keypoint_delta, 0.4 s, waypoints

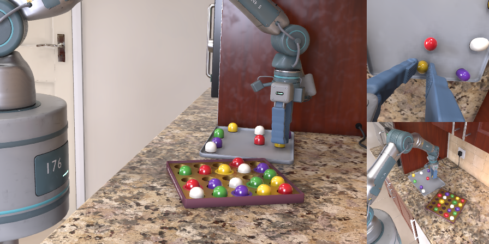R 257 336 1267, -1 100 0, 42 0 91, 24. Camera 361, 1 23 97, 100 -2 0

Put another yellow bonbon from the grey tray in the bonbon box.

R491463488502499505498499497
